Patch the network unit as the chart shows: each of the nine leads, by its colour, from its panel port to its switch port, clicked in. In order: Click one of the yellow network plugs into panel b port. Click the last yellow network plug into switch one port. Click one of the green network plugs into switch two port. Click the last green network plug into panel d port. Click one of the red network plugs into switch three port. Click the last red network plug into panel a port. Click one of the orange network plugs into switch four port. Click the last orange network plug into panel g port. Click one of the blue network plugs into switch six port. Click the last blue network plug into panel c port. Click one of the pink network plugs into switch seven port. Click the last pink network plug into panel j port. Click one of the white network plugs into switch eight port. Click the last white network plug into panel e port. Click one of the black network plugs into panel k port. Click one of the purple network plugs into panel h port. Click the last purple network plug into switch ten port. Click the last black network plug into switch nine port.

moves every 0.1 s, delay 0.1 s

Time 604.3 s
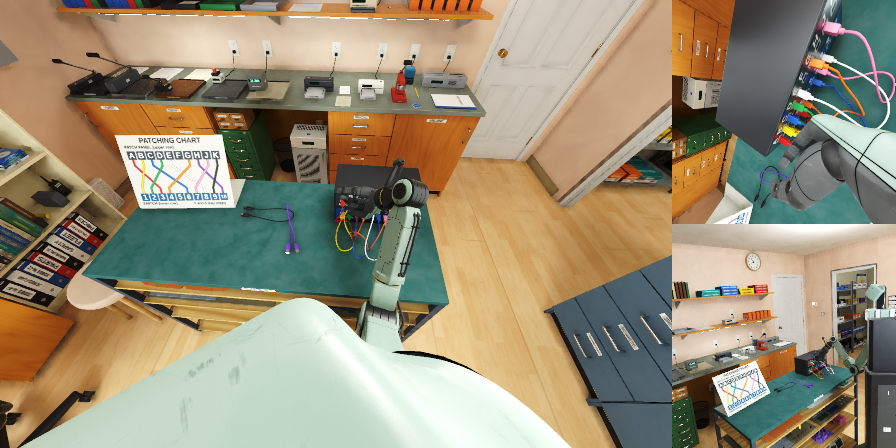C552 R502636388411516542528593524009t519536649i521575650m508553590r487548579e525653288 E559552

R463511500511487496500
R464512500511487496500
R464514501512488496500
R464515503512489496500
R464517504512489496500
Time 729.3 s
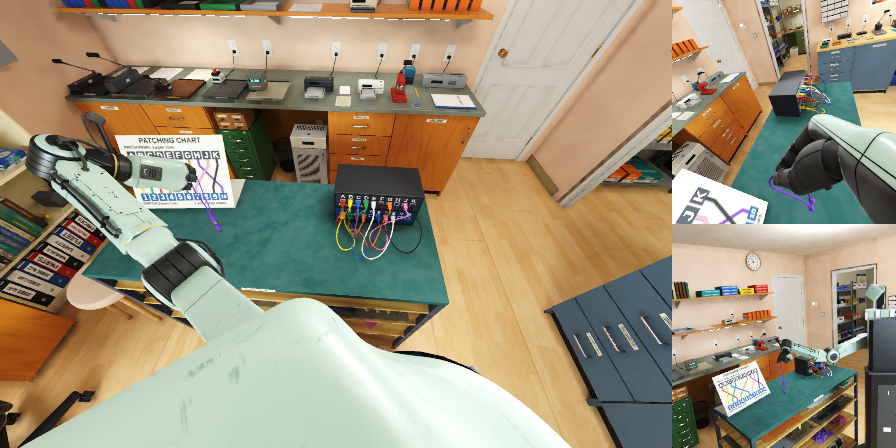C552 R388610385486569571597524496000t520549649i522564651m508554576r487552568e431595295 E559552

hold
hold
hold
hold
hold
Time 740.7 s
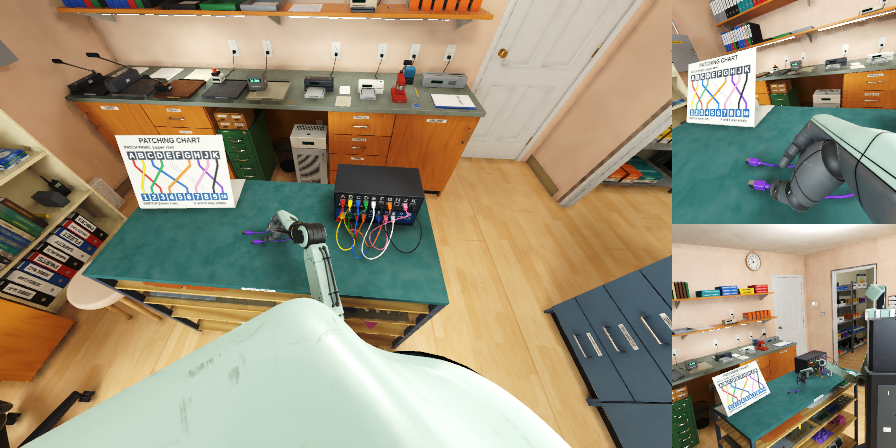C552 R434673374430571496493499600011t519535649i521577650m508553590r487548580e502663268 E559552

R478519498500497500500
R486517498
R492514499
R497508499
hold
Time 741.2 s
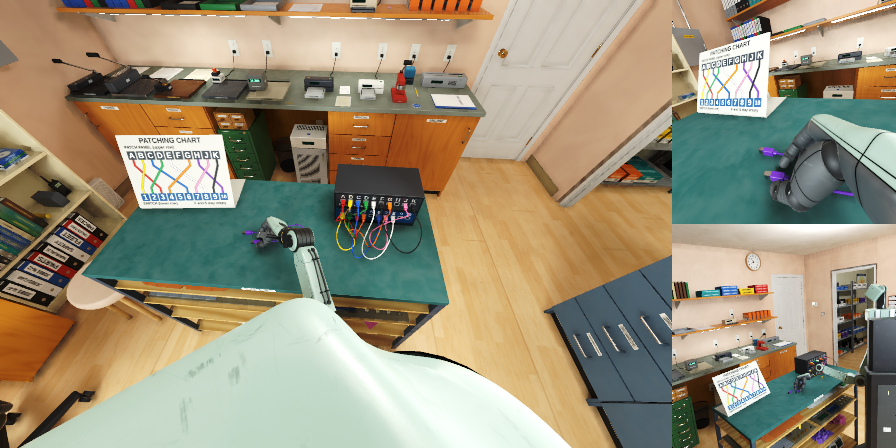C552 R425682374430571492488500599012t519534649i521578650m508553590r487548580e500662269 E559552

hold
R500501500
Rt499501500i500499500
Rt499504500i500495500
hold
Rt499504500i500495500
Rt499504500i501495500
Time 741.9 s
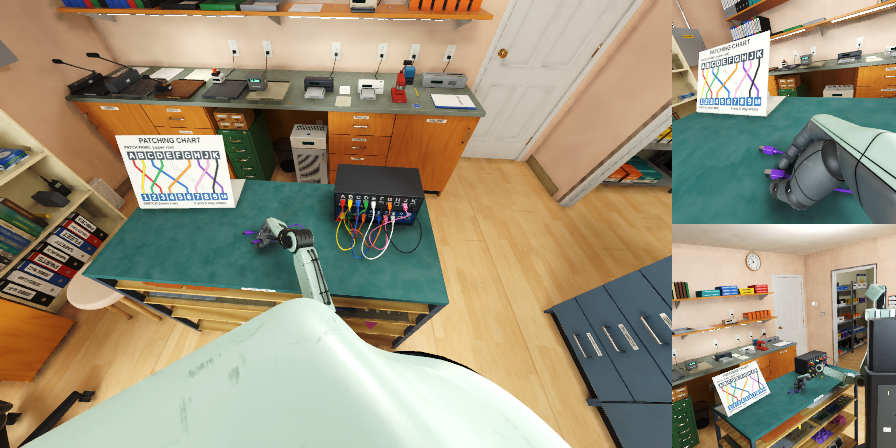C552 R424683373430571492489500599007t521537649i521574650m508553590r487548580e499662269 E559552

Rt499504500i501495500
Rt499504500i501495500
Rt498500500i500498500
Rt499505498i501495498m500500499r500500499
Rt499510497i501491497m500499496r500500496
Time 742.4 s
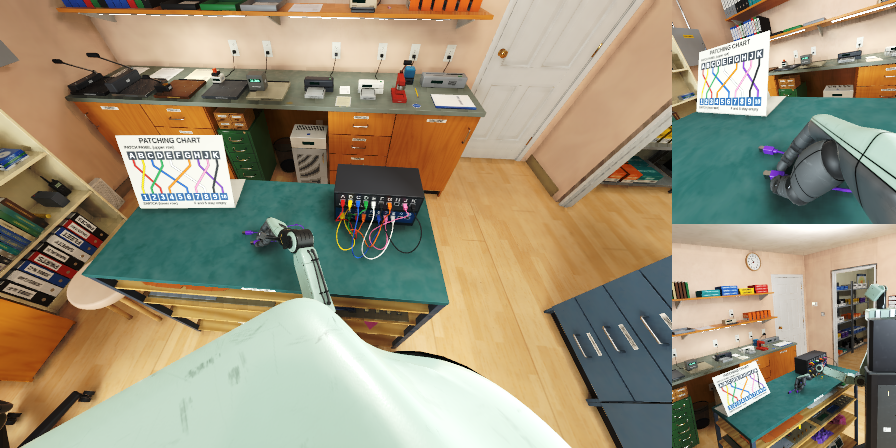C552 R424683374430571492489500599001t521540649i522569651m508553590r487548580e499662269 E559552

Rt500514496i502488496
Rt500513496m500500496r500500496
Rt500513496i502488496m500500496r500500497
Rt499509497i501491497m500500496r500500497
Rt499505498i501495498m500500496r500500497
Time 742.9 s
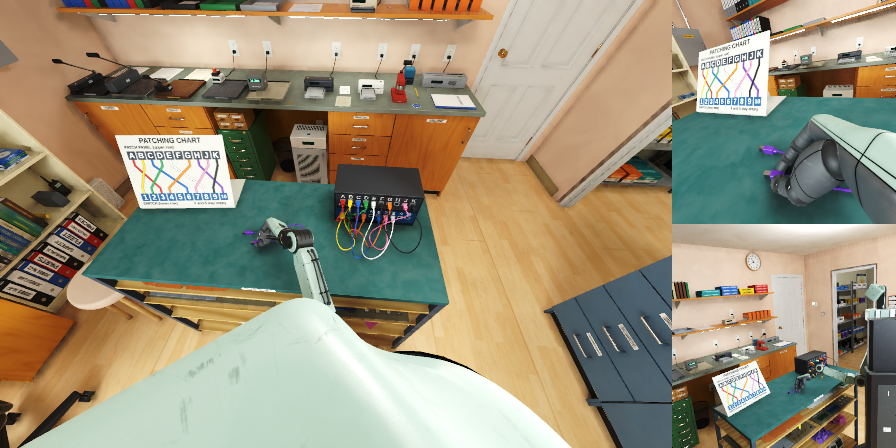C552 R424683373430571492489500599000t521542648i522568650m508552584r487549574e499662269 E559552

R500499500t499507498i501493498m500500496r500501497
R500491500t499506499i501494498m500500496r500501497
R501482499m500501497r500501498
R506474495500503501500m500501499r500501499
R513470490499507502500t501506498
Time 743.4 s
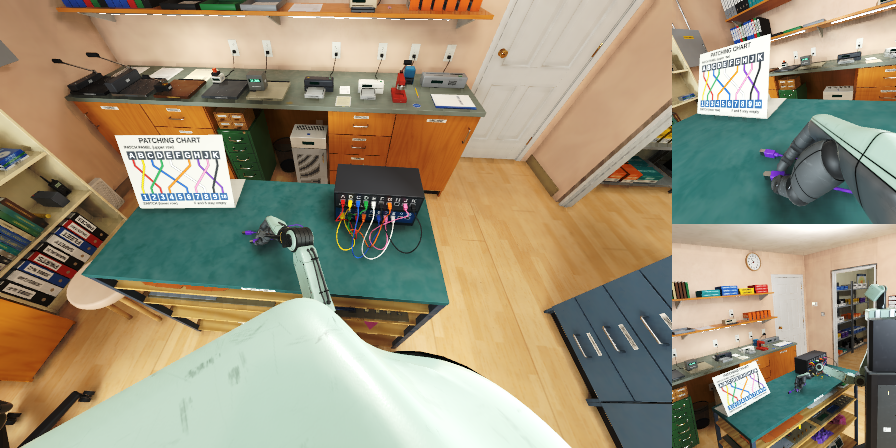C552 R425679373430571492489500599000t520541649i522568650m508553578r487550570e499662269 E559552

R520469484497511503500t501507498
R526470480496514504500t501508498i501492498m500500499
R528472478496515504500t501509497i501491497r500501499
R528474479497515504500t502510497i502490497m500501498r500501498
R529477481496515504500t502511497i502489496
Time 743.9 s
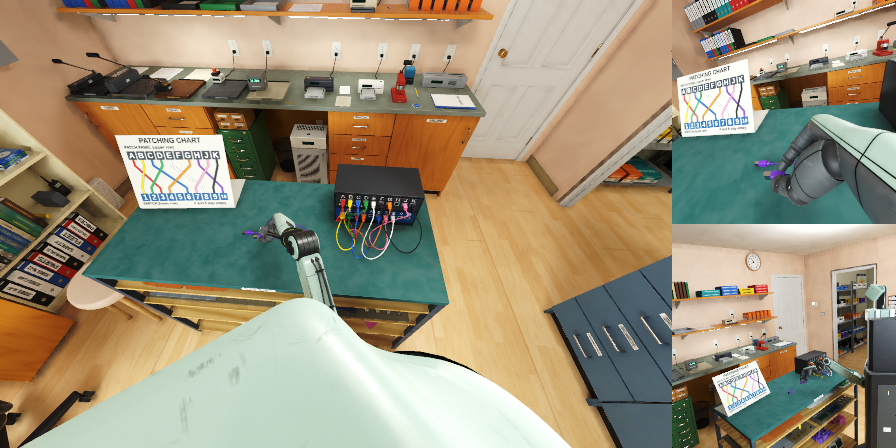C552 R436662365426567505511504599000t520542649i522568650m508553577r487551569e503665259 E559552

R531481483495514505500t502513496i502488495
R534486487494514506500
R535490490493513507500i502488496
R536493491493513507500
R536494492493513506500
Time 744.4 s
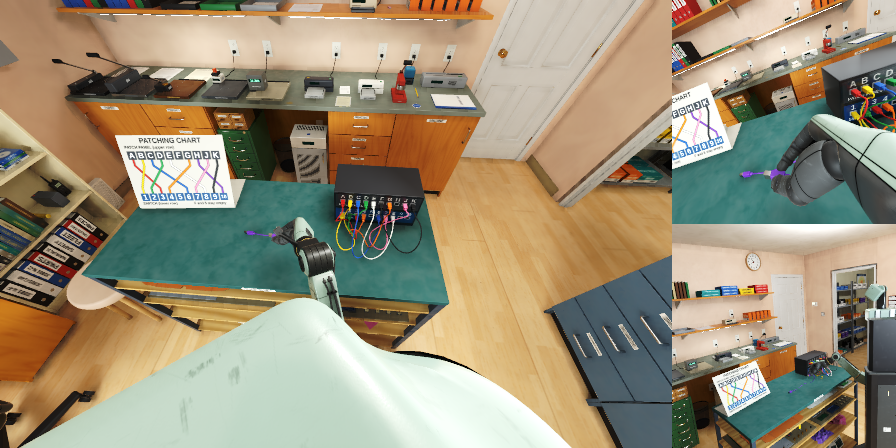C552 R454653357422560520537516592000t520542648i522568650m508554576r487551568e507667248 E559552

R536494492493513506500
R536494492493513507500
R536494491493513507500
R536494491493514506500
R536494492493514506500
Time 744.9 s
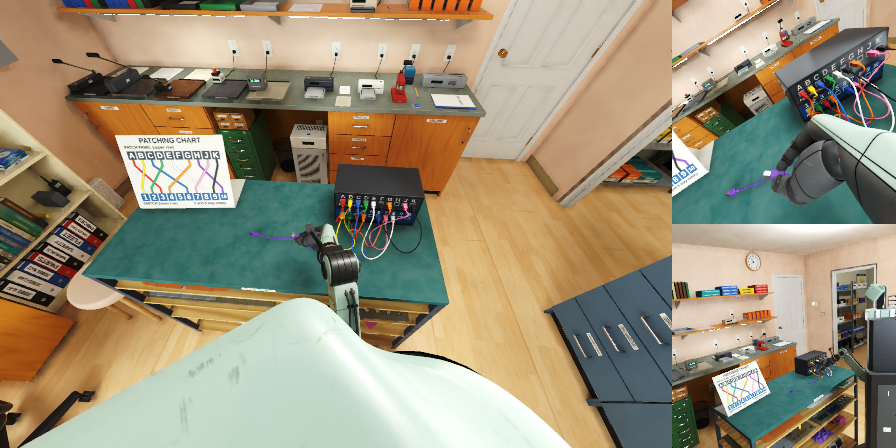C552 R474649353422553533555533577000t520542648i522568650m508554576r487551568e510667242 E559552

R535494492493513507500
R535495493494512508500
R535496495494512509500
R533497498494511510500
R530499501495510511500
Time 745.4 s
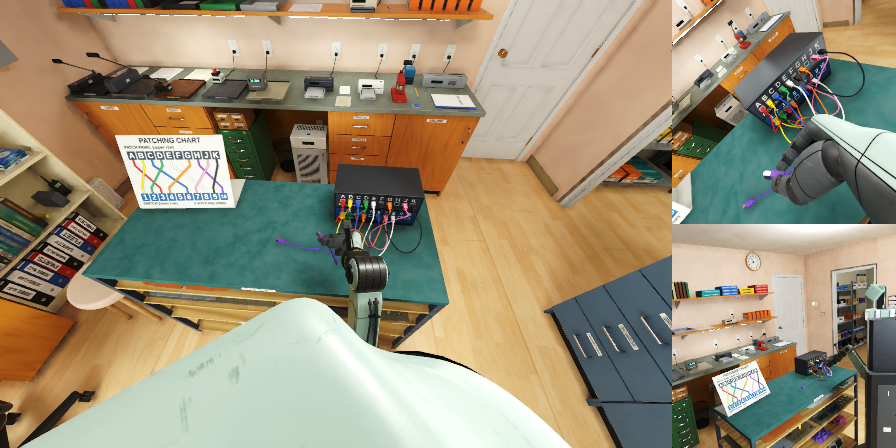C552 R493645349424546546565550557000t520542648i522568650m508554576r487551568e510667241 E559552

R530501502495509512500
R529500502496509513500t502511497i501489496
R529500502496509513500t502507499i500493498m500500499
R529501502496509512500t502506499i500494498m500499500
R529500503496509512500t502505499i501495499m500499501r500500501
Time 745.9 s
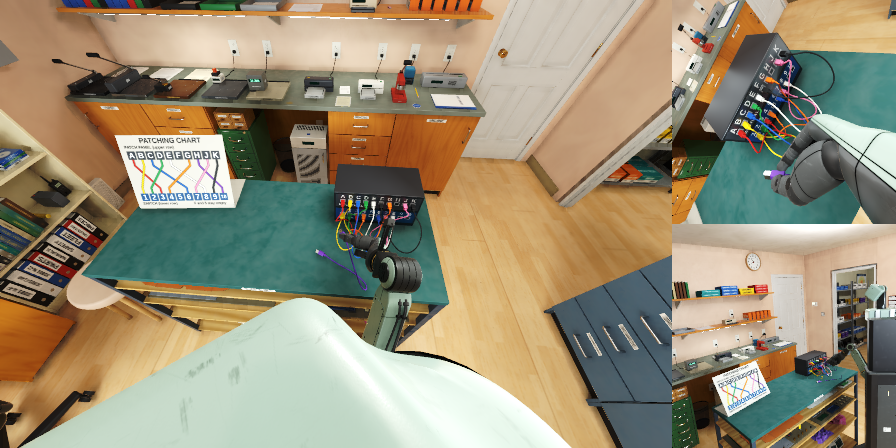C552 R510644350424532557559570540000t521542649i522568650m508554576r487551568e512667244 E559552

R528500503496509513500t502506498i501494498m500499502
R528500502496509513500t501506498
R528501502496509512500t501507498i501492498
R528500502495509512500t500509497i501491497m500501499
R528500504495509512500t501510497i502489496r500500499
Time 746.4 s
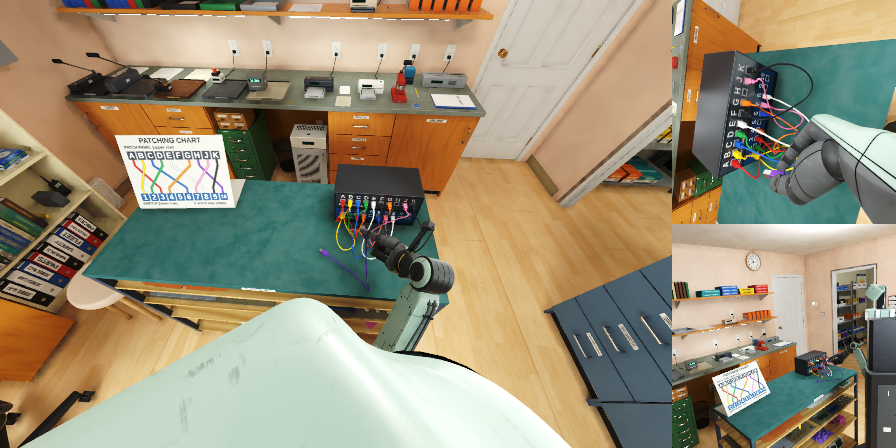C552 R526644352428518567545585525000t522542649i522568650m508553578r487551569e516667248 E559552

R527502508494508513500t501511497i502488496
R526503513493506513500t501513496i502488496m500500499
R525504517492504513500t501511497i502489497
R524505520491503513500t501512496i502488495
R523505520490503512500
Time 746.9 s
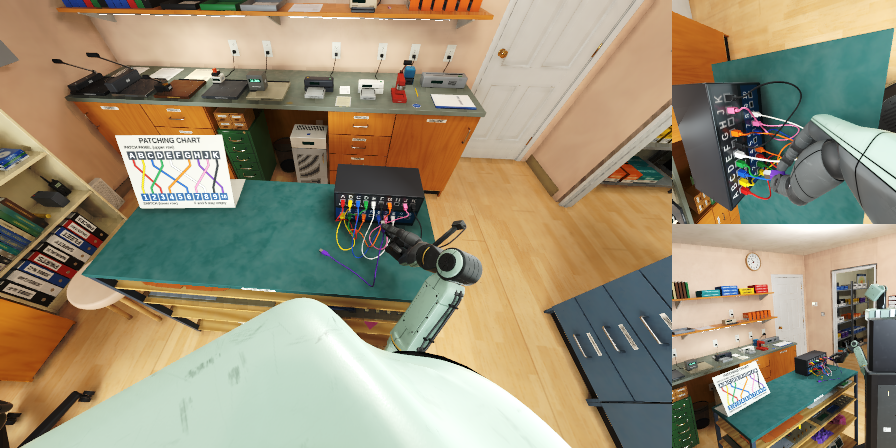C552 R541645358434509575524597509000t521542649i522568650m508554576r487551568e526664258 E559552

R523505520490503512500
R523506521491503513500i502488496
R522507521492503512500
R518510522493502509500
R512514522495502506500
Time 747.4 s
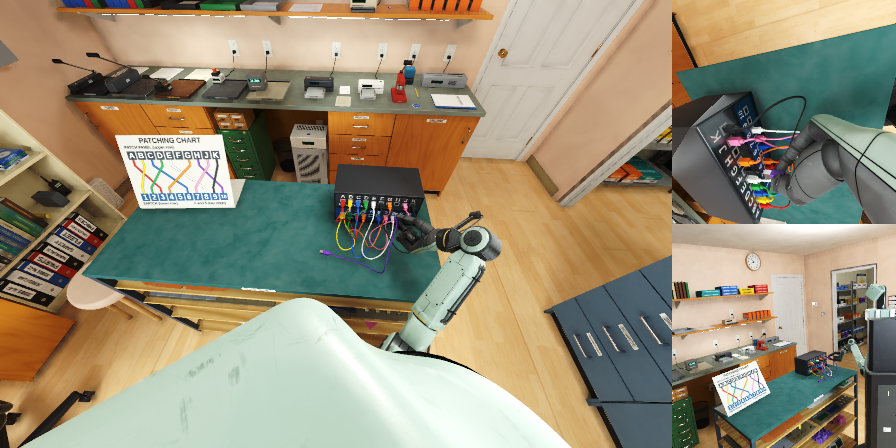C552 R554648370436506577500600492000t521542648i522568650m508554576r487551568e538658271 E559552

R506514518
R502511513
R500506506
Rt501510497i502489496
Rt501508498i502490497
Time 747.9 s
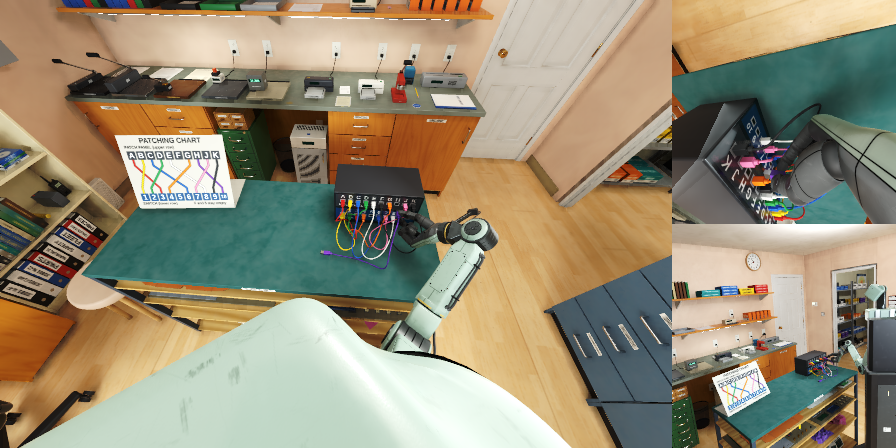C552 R557654378437506577494599487000t521542648i522568650m508554576r487551568e542655276 E559552

R500500500t501504499i501494498
R500500501t501506499i501493498m500500501r500500501
R501501505501499500500t501508498i501491497
R501501509503499499500t501509497r499500500
R502501512504499498500m500500499
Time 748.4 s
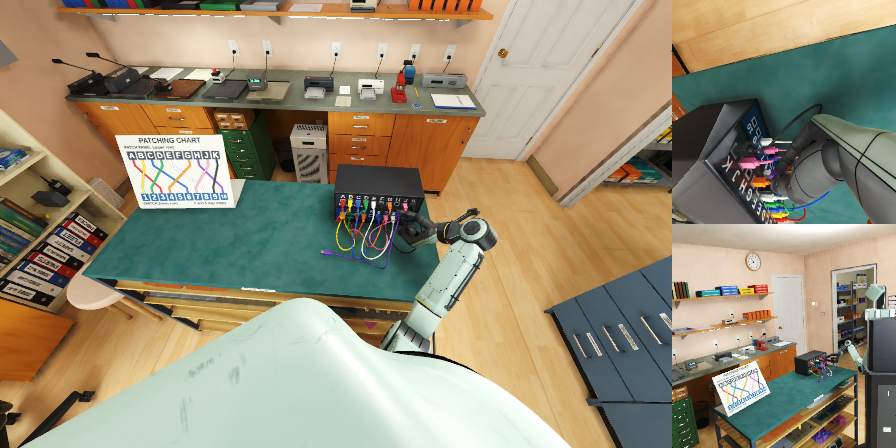C552 R558654379436506577494599488000t522542649i522568650m508554576r487551568e542655276 E559552

R502502513504499498500
R501502511504499498500t499509498
R501501508
R501500506501500499500
R500500505
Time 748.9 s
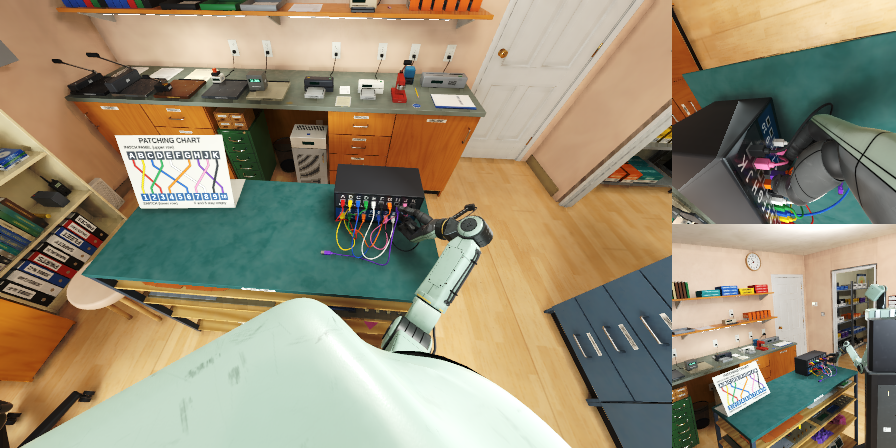C552 R558655385435503576498600494000t520542649i522568650m508554576r486551568e542653278 E559552

R500500504
R500500504
R500500504
R500499503
R500499504t501511496i502488496
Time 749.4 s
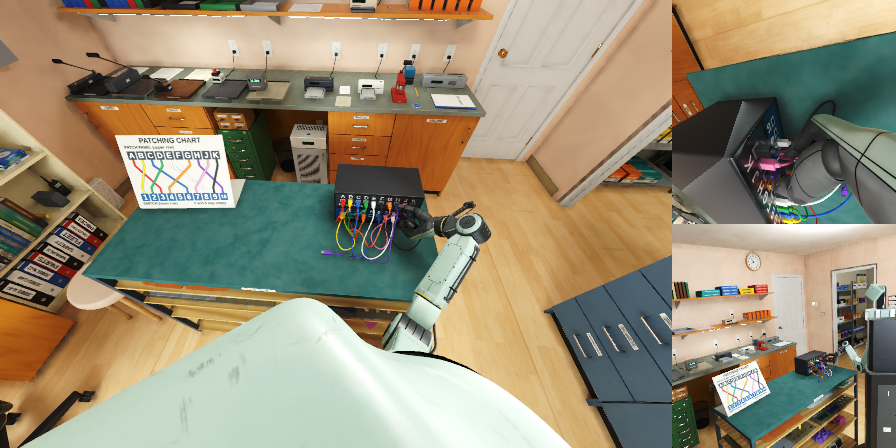C552 R558655388435503576498600495000t520542649i522568650m508554576r486551568e543653280 E559552

R499499504t501513496i502486496
R499499504t501515495i503484494
Rt501516494i503482493
Rt502519494i504480492
R499499503501500500500t502520493i504479492
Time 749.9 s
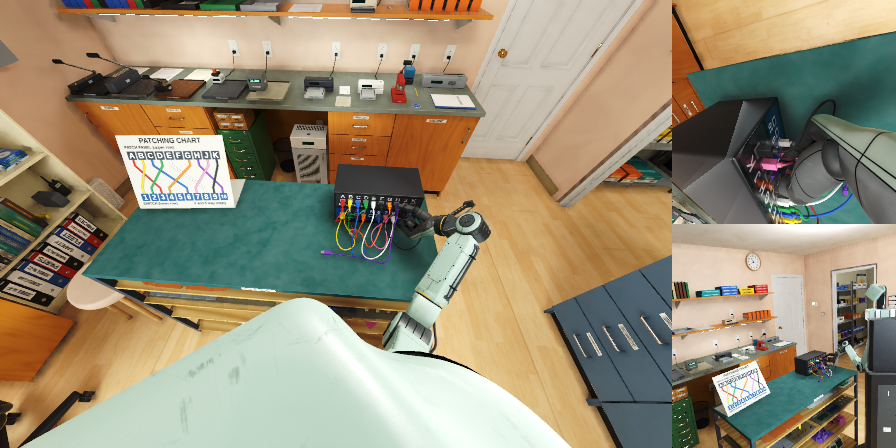C552 R558655388435503576498600495000t519543648i522568650m508554576r486551568e543652280 E559552

hold
R500499503
hold
R499499504
R499498505
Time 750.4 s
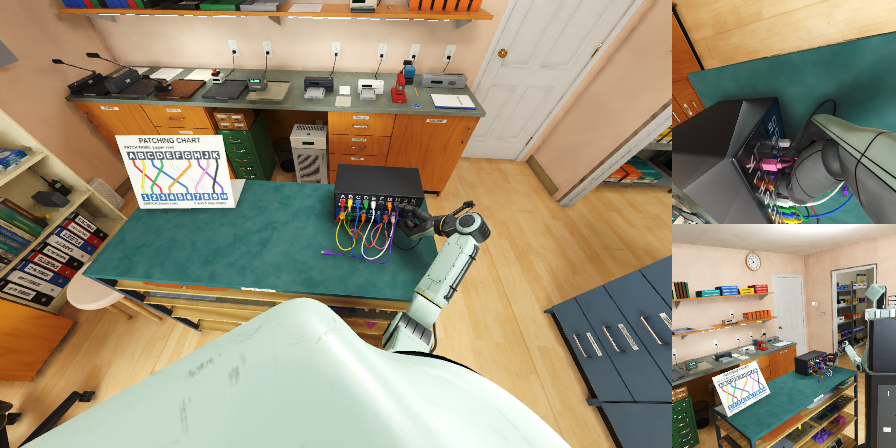C552 R558655388435503576498600495000t519544648i523569651m508554576r486551568e543652280 E559552

hold
hold
R499499504
hold
hold
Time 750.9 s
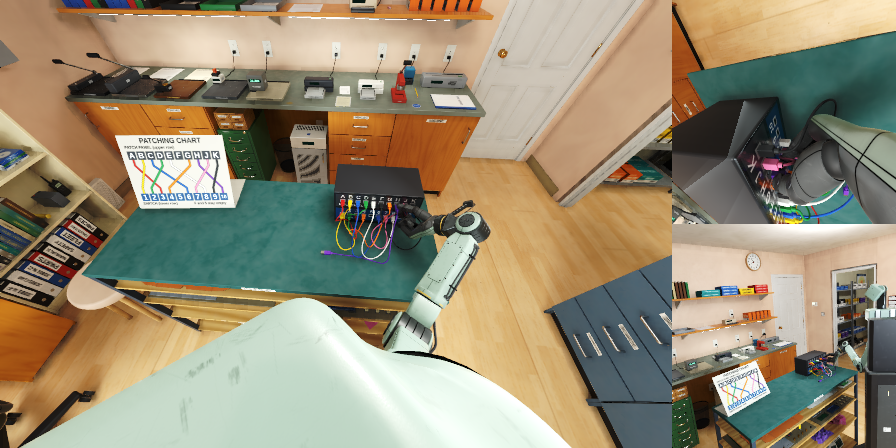C552 R558655389435503576498600495000t519544648i523569651m508554576r486551568e543652281 E559552

R499498504500500500500
R499498505499500500500
R500498505499498500500
R500497505499497500500
R499498505499499500500
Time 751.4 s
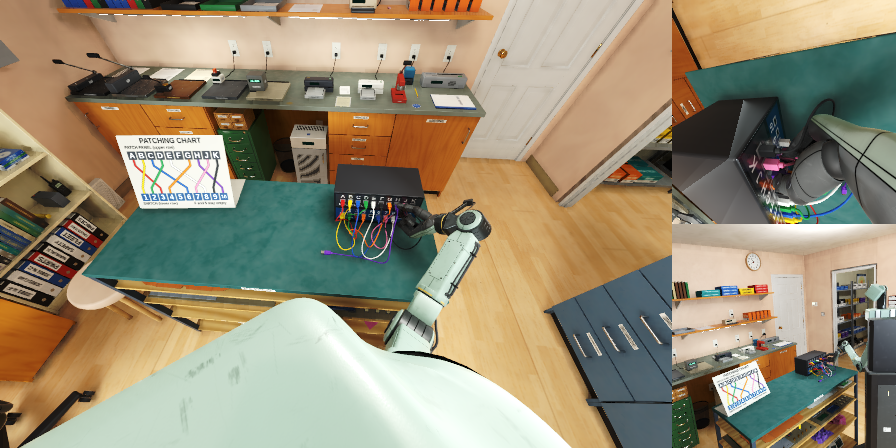C552 R559655389434504575498600493000t519544648i523569651m508554576r486551568e544651282 E559552

R498499504499503500500
R496499504499506499500
R495499504499506499500
R497499504499501500500
R500499505500496500500
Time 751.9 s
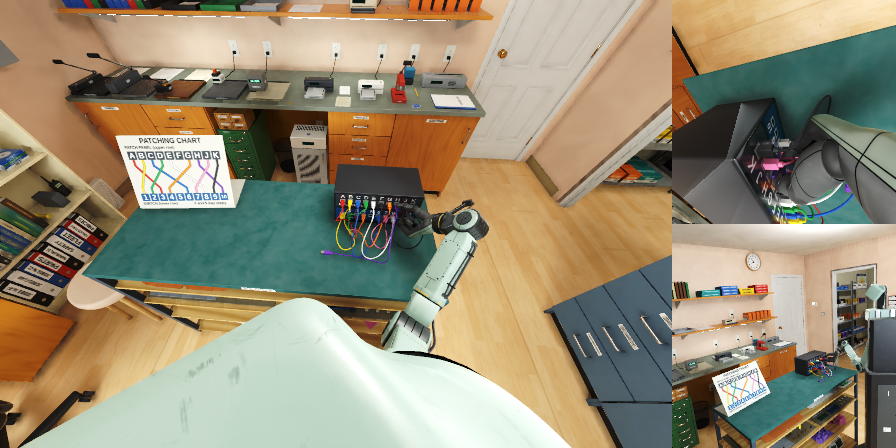C552 R558655389438506579497599490000t519544648i523569651m508554576r486551568e542652282 E559552

R501499505501496500500
hold
R499499504500499500500
hold
hold
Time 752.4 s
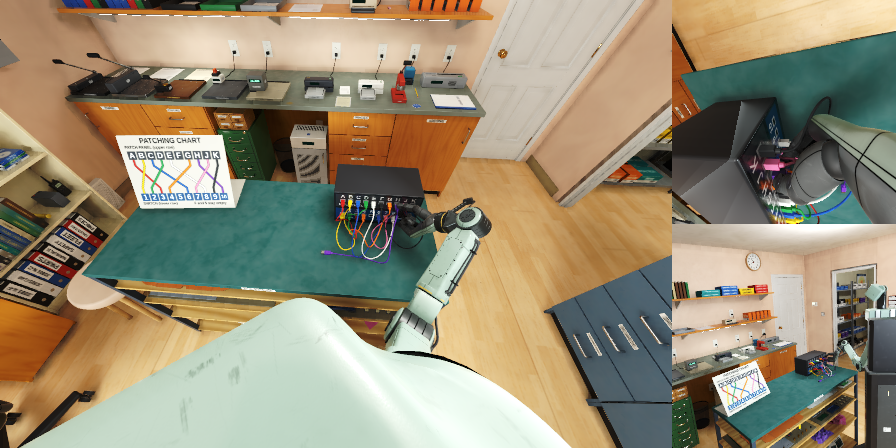C552 R559655389435506576497599489000t519545648i523569651m508554576r486551568e544651283 E559552

R499499503
R499499501
hold
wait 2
Rt502518494
Rt502512496i501485494m500499503r501499502
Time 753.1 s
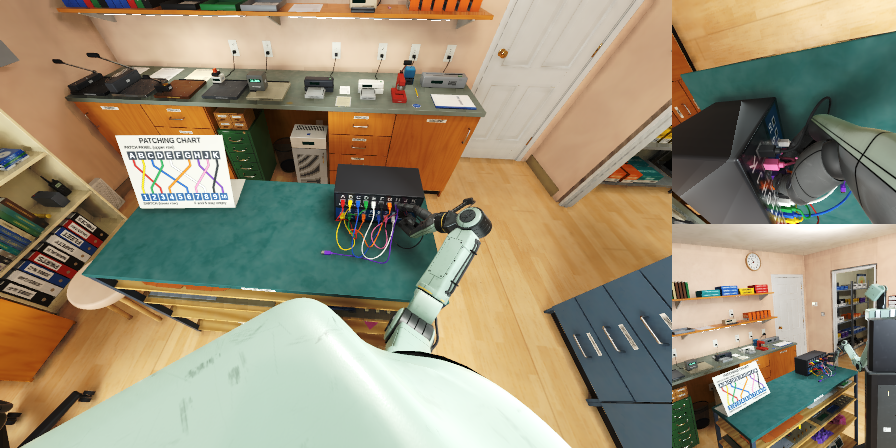C552 R558655389435506576497599489000t519544648i523569651m508554576r486551568e544651283 E559552

Rt501501499i499497498m500499507r501498507
Rt500493501i498506500m500499512r501498509
Rt501492501i499507500r500498508
Rt501493501i499507500m499500506r500499505
R499500500t500497500i499504500m499500503
Ri500501500m500500503
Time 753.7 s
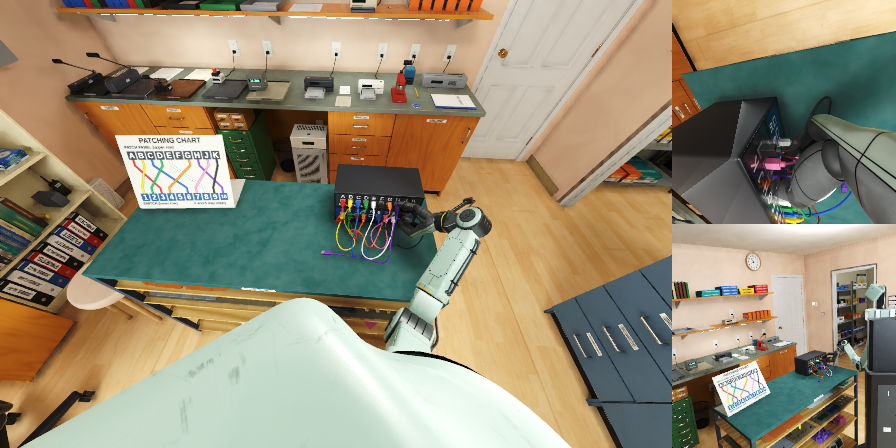C552 R558655389435506576497599490008t519537649i521576650m508552588r487548578e544651283 E559552

Rt500501500i500499500m500500502
hold
hold
R499500500499500500500
R499499499498501500500
R499498498497501499500
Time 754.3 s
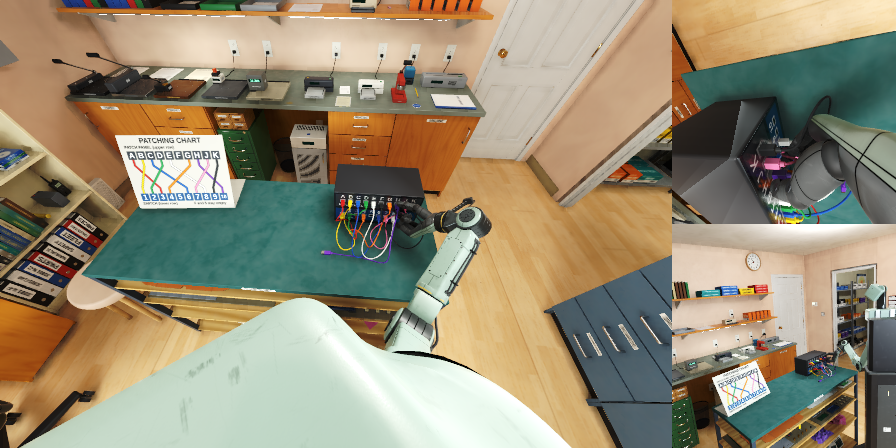C552 R558655389435507576497599489008t519537649i521576650m508552590r487548579e544651283 E559552

R498498498496501499500
R498498499496501500500m500500499
R499499499497501500500
R500499499
hold
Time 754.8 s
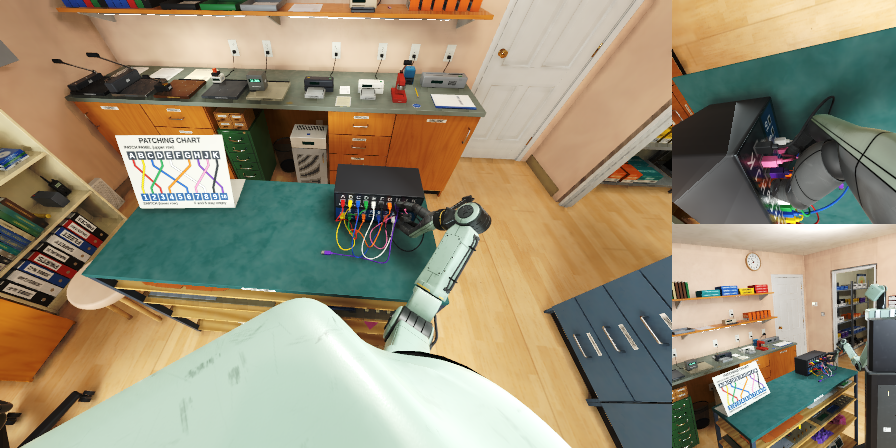C552 R557654388437512576498598483008t519537649i521576650m508552590r487548579e544650284 E559552

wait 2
Rt500502500i500498500
Rt500505500i500495500
hold
Rt500505500
Rt500504500i500500499
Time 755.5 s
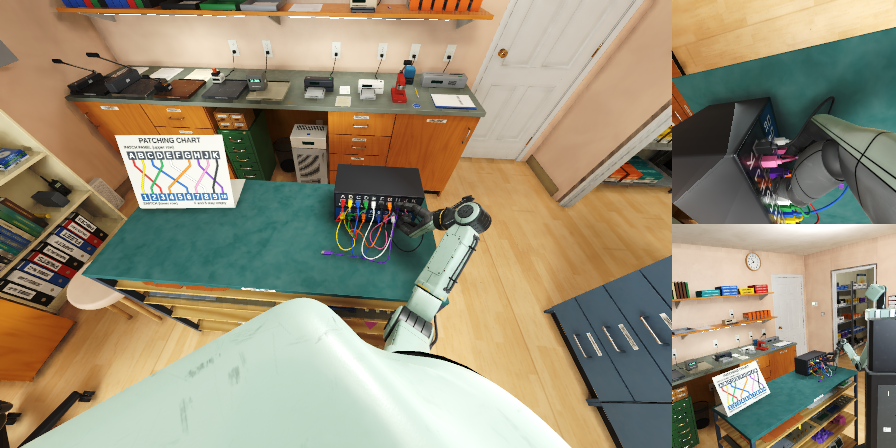C552 R557654388437512576498598483003t520541649i521573651m508552590r487548579e544650284 E559552

Rt500504500i500501500
Rt500500499i500499500
Rt501511496i502486496m500500498r500501499
Rt503523491i505474490m500500496r500500497
R500500500t504532486i507467485r500500496
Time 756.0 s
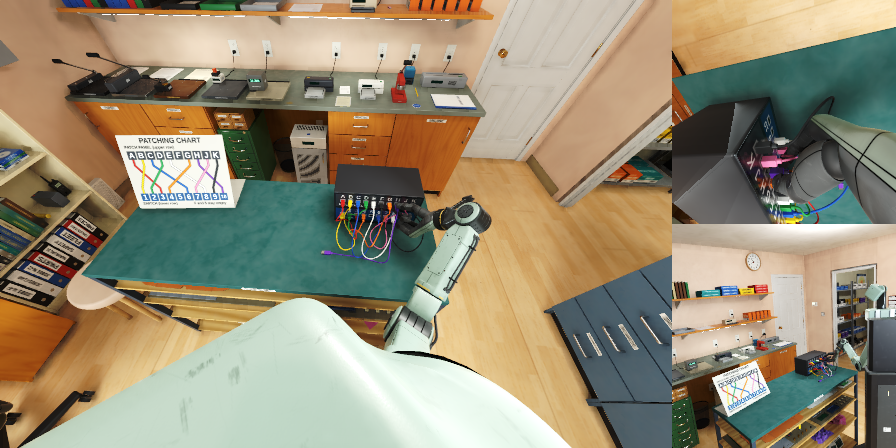C552 R557654388437512576498598483000t520545648i521572650m508552589r487548579e544650284 E559552

Rm500500496
Ri505468485m500500496r500500497
Rm500500496r500500497
Rm500500496r500500497
Rm500500496r500501497
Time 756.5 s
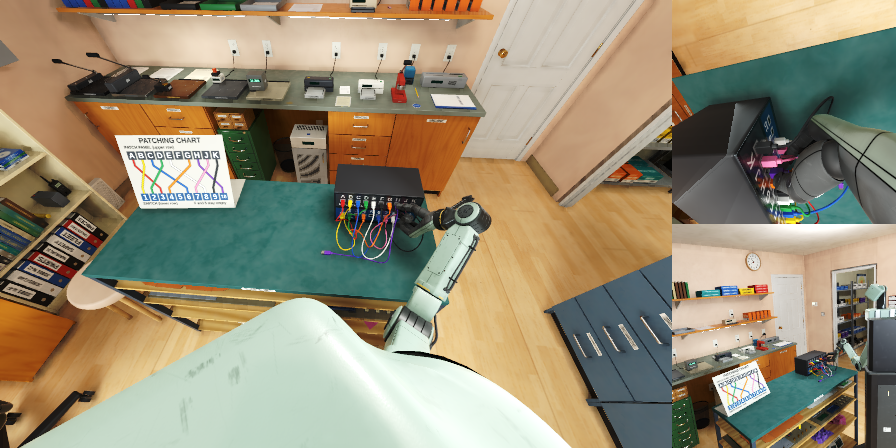C552 R557654388437512576498598483000t519546648i522570650m508553582r487548574e544650284 E559552

R500500500499500500500m500500496r500501497
R500499502497500500500
R500498504495500500500m500501497r500501497
R500498506494500500500
R499498508494501501500
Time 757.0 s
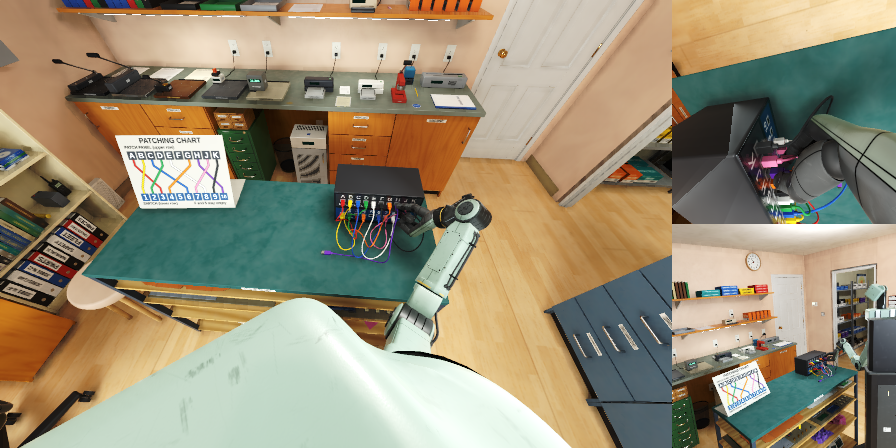C552 R558654389437515576498598479000t519547648i522571650m508553577r487550569e544649286 E559552

R497498509495504500500r499502499
R495500509495507499500
R498499510494502500500
R501498511493494502500
R503497511495490502500
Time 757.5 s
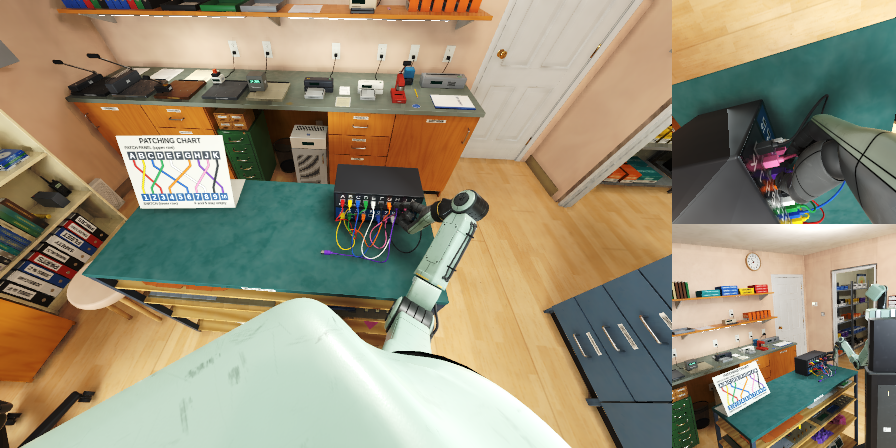C552 R557654391440524577496595468000t516548647i522572650m508554576r486552567e545647291 E559552

R504498510498490501500
R500499508501498500500
R496501506502507498500
R493501505502510497500
R493500506502509498500
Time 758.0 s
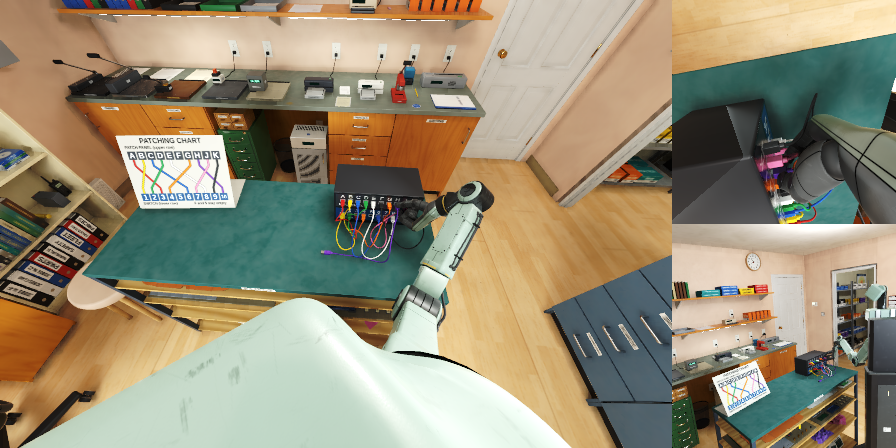C552 R558653391435526572496593463000t514550646i522573650m508554576r486552567e548643294 E559552

R496499507501501500500
R500499508500493501500
R502500508499490502500
R503500508499491502500
R500500507500498500500
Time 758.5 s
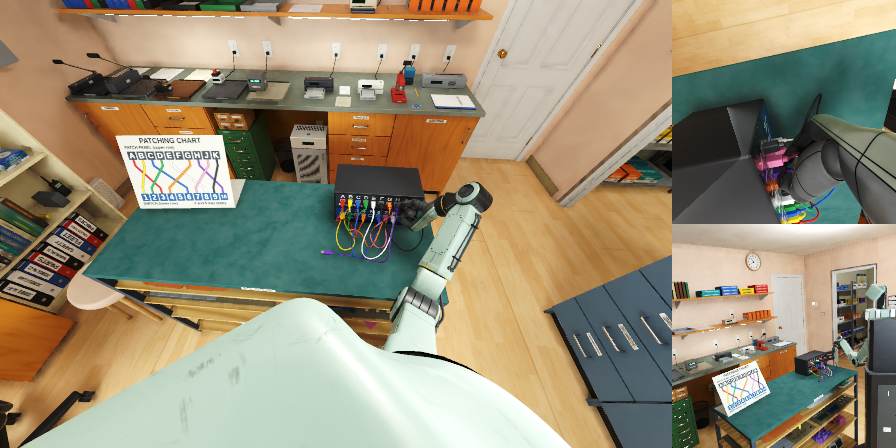C552 R558653391434526571496593463000t515550646i522573651m508554576r486552567e548642294 E559552

R496499505502506498500
R493499504503510497500
R493499504502509497500
R497499505501502499500
R500500506500494501500
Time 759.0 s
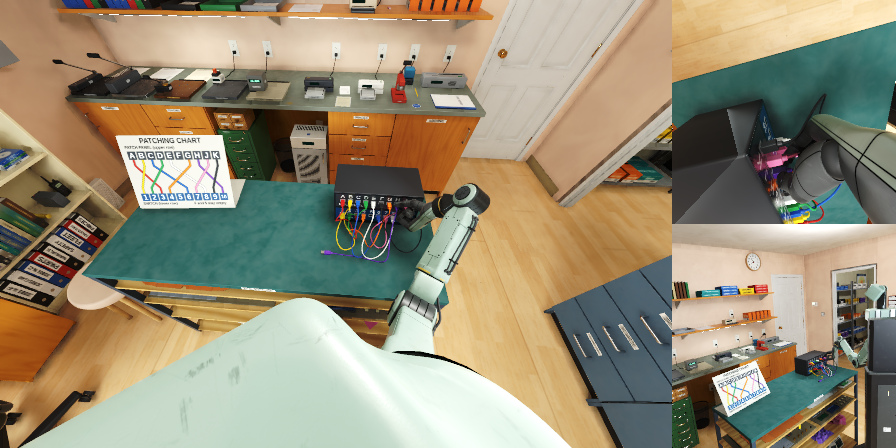C552 R557653391441526576496593464000t515550646i522573651m508554576r486552567e545645292 E559552

R501500506500494501500
hold
hold
hold
hold
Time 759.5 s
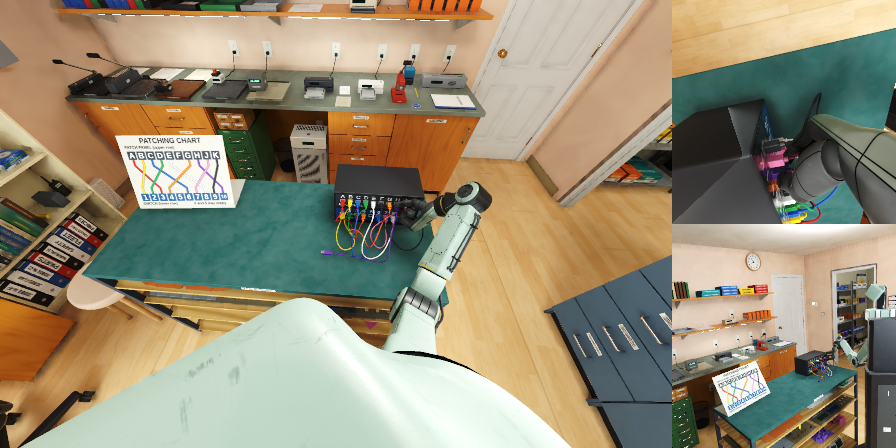C552 R558653391437526573496593464000t515550646i522573651m508554576r486552567e547643294 E559552

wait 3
R498500505
R498500506
hold
R498500507
hold
hold
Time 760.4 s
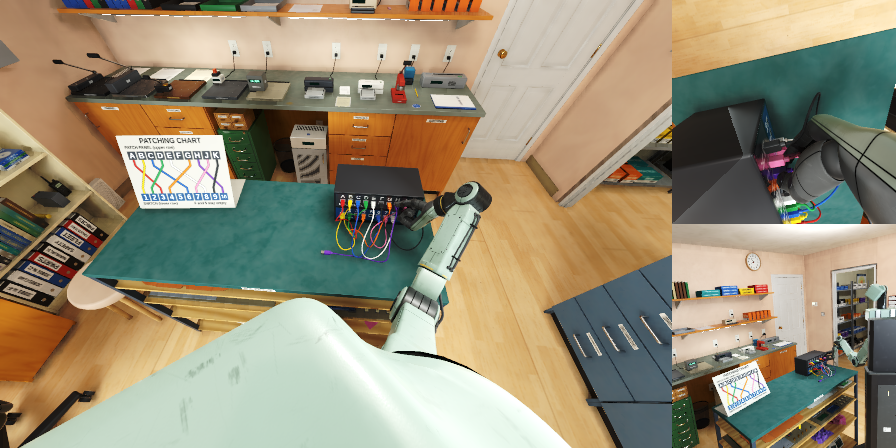C552 R558654392436526573496593464000t515550646i522573651m508554576r486552567e547643294 E559552

hold
R499500504504500500500
R499501501507500499500
R499502498508500499500
R499502497507499499500
R500501497505499500500
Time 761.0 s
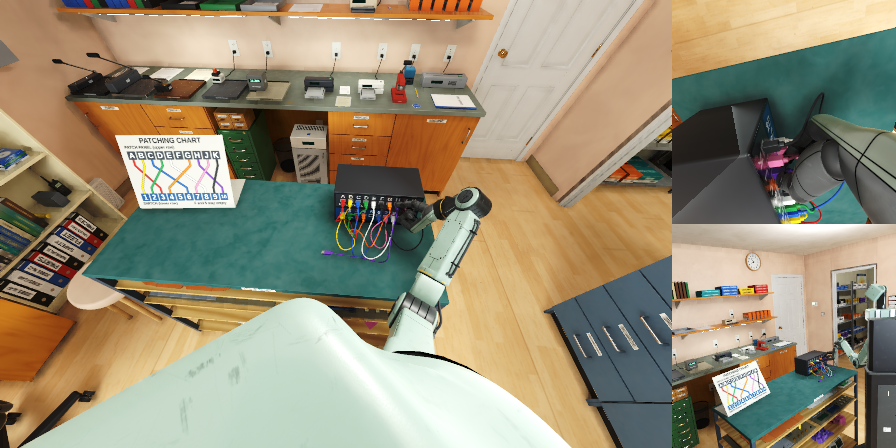C552 R558654391437521575497596471000t516549646i522572650m508554576r486552567e546646290 E559552

R500499498
hold
R500499499500500500500
hold
hold
Rt506525489i505469486m500500501r500499501
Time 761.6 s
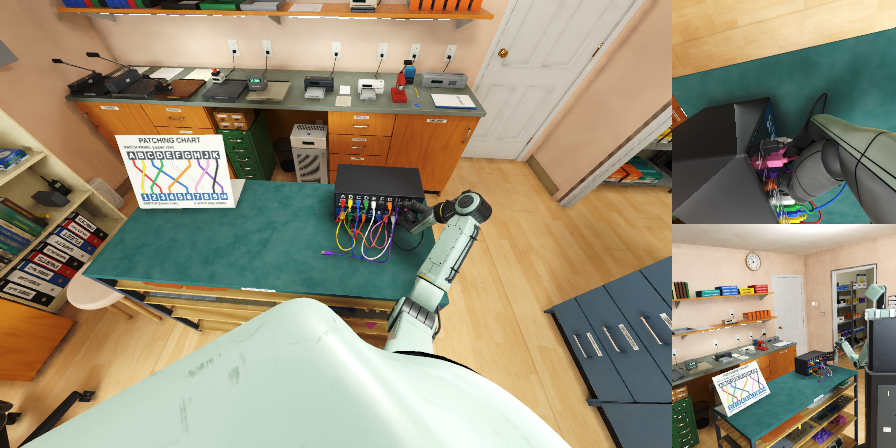C552 R558654390437518575497597475000t517549647i522572650m508554576r486552567e546647288 E559552

Rt504511496i502482493m500499506r501498505
Rt503494501i500498499m500499512r501497510
Rt502489502i499504500m500500508r500499508
Rt503489502i499505500m500500503r500499507
R500500499t501492501m500500503
Rt500497500m500500503
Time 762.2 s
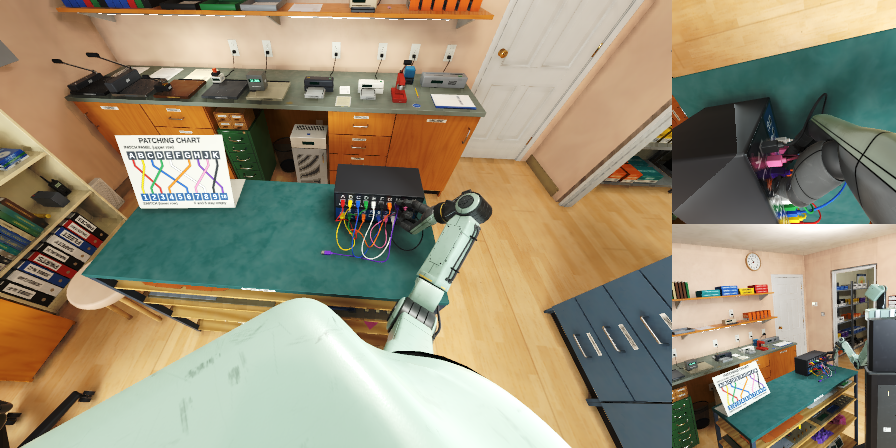C552 R558654390436518575497597475006t519539649i521575650m508553586r486549577e546647288 E559552

Rt500500499
Rt500501500i500499500m500500502
hold
R502499498
R505498493
R510497488
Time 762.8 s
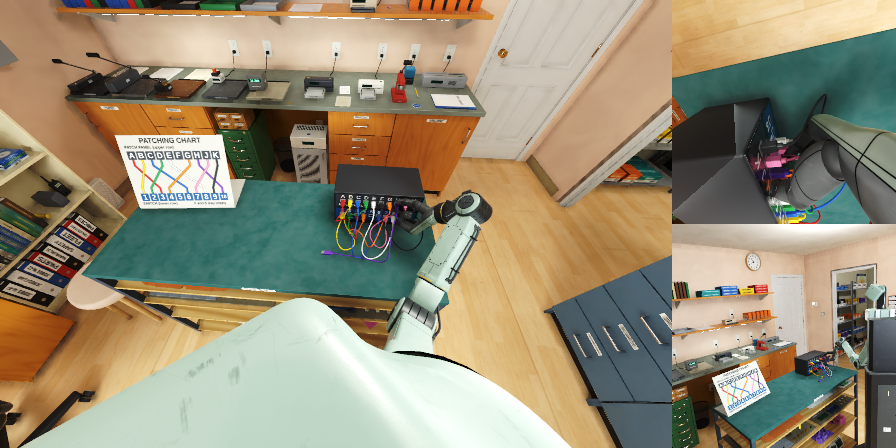C552 R558654390436518575497597475009t520536649i521576650m508552590r487548579e546647288 E559552

R513496484
R515496482
R515496483
R513496485
R510497488
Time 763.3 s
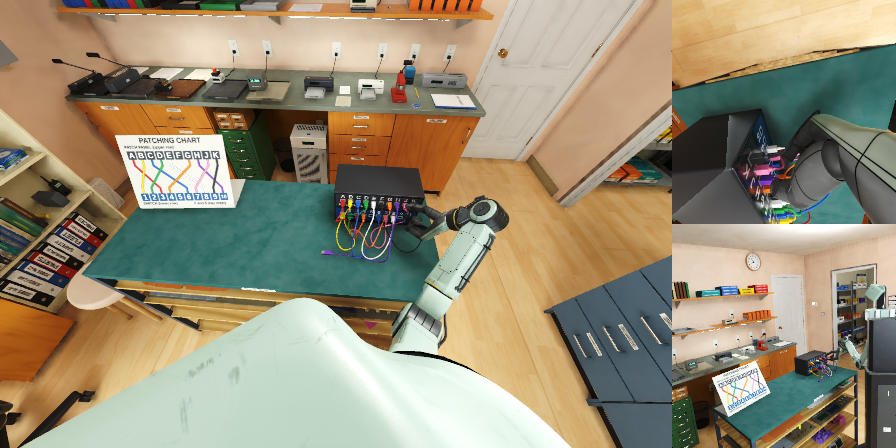C552 R565652381437518575497597475009t520537649i521577650m508552590r487548579e549648284 E559552

R507498492
R503499497
hold
hold
hold
